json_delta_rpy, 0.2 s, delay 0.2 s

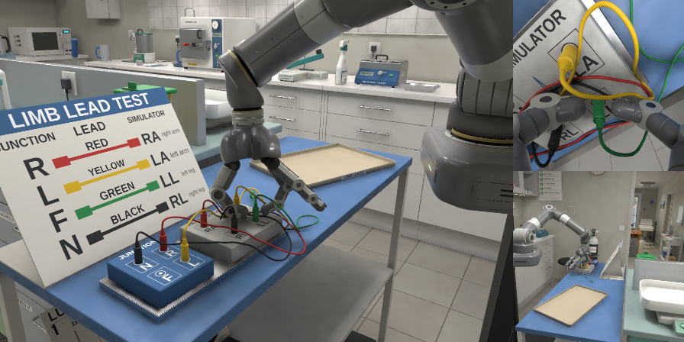R 479 120 56, -10 9 -99, -90 -44 5, 24, tips 0 -25 158, 30 124 158, 0 23 160, -30 124 158. Base. Camera 298 857 409, 22 -92 -33, -97 -24 1

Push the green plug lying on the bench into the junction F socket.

{"arm": {"position": {"x": 0.3, "y": -0.8, "z": 8.0}, "grip": 0.15}}
